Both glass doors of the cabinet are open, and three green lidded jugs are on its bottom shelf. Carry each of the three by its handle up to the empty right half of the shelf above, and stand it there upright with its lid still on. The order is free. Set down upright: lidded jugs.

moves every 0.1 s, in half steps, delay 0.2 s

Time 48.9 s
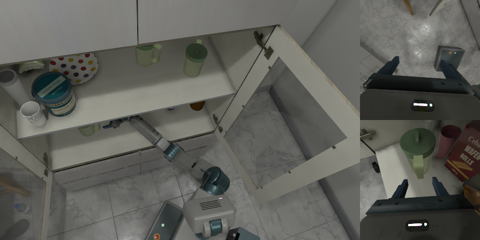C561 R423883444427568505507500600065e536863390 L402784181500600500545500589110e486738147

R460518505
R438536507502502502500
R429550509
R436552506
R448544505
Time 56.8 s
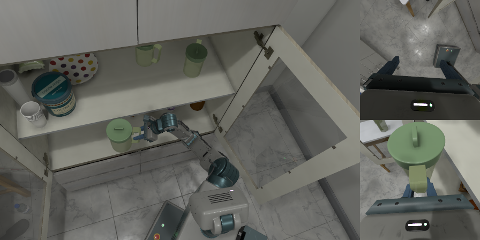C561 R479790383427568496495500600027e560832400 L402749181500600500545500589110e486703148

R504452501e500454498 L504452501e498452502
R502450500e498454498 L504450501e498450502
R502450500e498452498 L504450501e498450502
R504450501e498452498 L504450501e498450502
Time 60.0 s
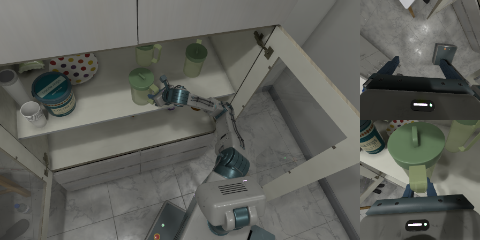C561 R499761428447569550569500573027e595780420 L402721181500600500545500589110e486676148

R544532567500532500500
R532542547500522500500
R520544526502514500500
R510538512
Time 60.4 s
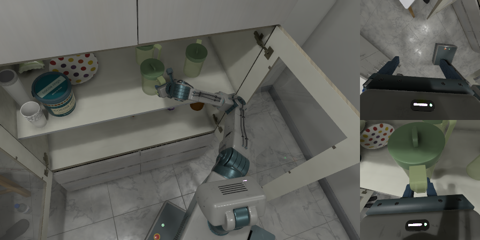C561 R507764442460569561584500555027e607769422 L402721181500600500545500589110e486676148

R506528503
R504514499
hold
R502498498
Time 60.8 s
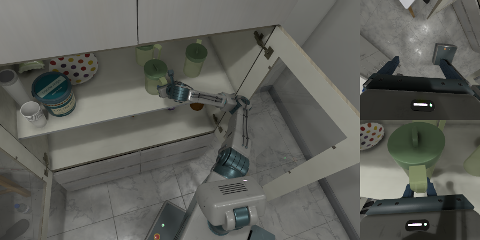C561 R509771446464568563587500549027e612768421 L402721181500600500545500589110e486675148

hold
hold
R502498500500500500523
hold
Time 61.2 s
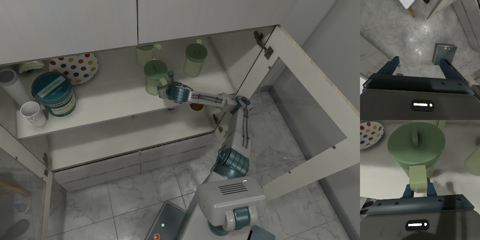C561 R509772446464568564587500549027e612769421 L402721181500600500545500589110e486676148

hold
R504498499
hold
hold
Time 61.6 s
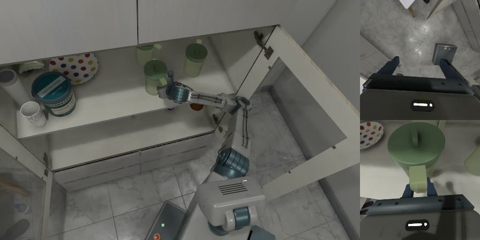C561 R509772446464568564587500549040e612769421 L402721181500600500545500589110e486676148

R505496497
R511482484
R518464467
R523452445
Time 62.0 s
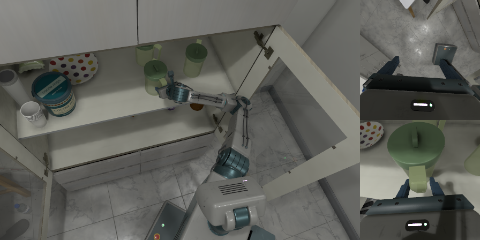C561 R509772446464568564587500549050e612769421 L402721181500600500545500589110e486676148

R517454432500498502500
R494482436500494502500
R467516447502492502500
R445548455502490502500
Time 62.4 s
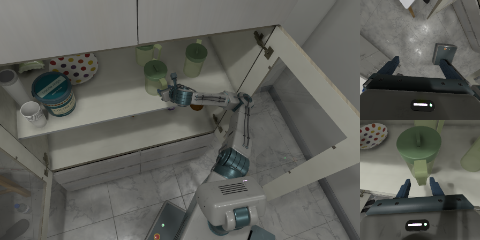C561 R512765437463568563587500550050e613764423 L402721181500600500545500589110e486676148

R429568454504488503500
R422572440504482501540
R422560418502474500540
R419540410500468498540
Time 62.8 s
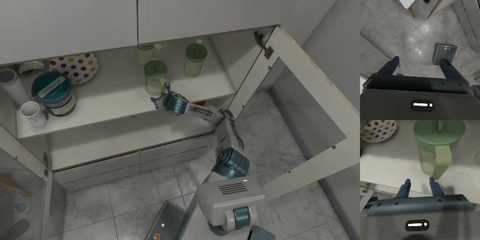C561 R502773429458567561583501556050e596790413 L401721181500600500545500589110e486675148

R410524418500470500540
R400518436500474500530
R401518453500480500500
R415514464498484498500
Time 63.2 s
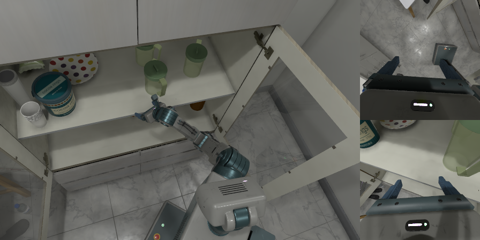C561 R487781414449567554572500569108e573814390 L402721180500600500545500589110e486676148

R435512469498488498500
R458506476498492498500
R480502486498496500500
R495498493
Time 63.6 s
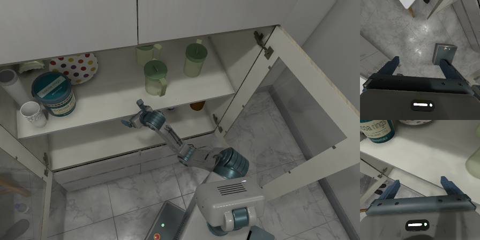C561 R474783408445568549566500575110e553821370 L401722181500600500545500589110e486675148

hold
hold
hold
hold
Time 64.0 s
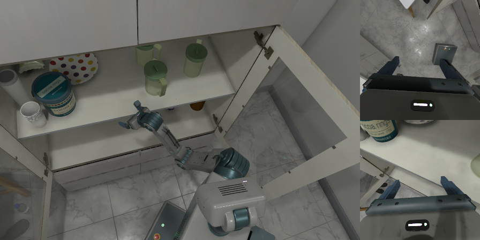C561 R471784406444568547565500576110e549821366 L402722180500600500545500589110e486676147

hold
hold
R506498503
hold
R504500503
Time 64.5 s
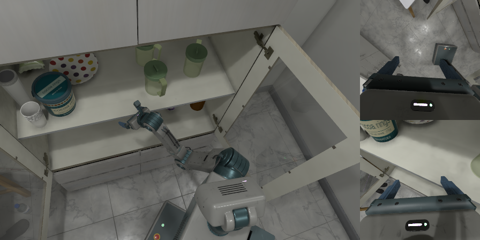C561 R471784406444568547565500576110e549822366 L402722180500600500545500589110e486676147

hold
hold
hold
hold
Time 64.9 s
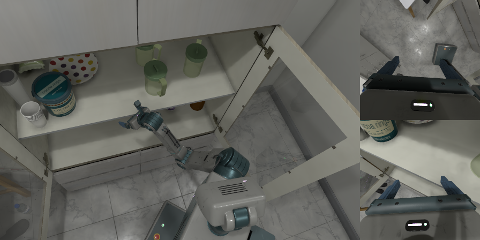C561 R471784406444568547565500576110e549822366 L402722181500600500545500589110e486676148

hold
hold
hold
hold
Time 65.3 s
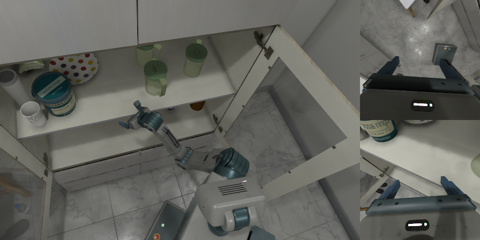C561 R471784406444568547565500576110e549822366 L401722181500600500545500589110e486676148

hold
hold
hold
hold
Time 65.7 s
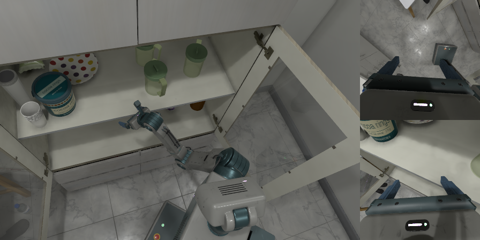C561 R471784406444568547565500576110e549822366 L402722181500600500545500589110e486676148

done
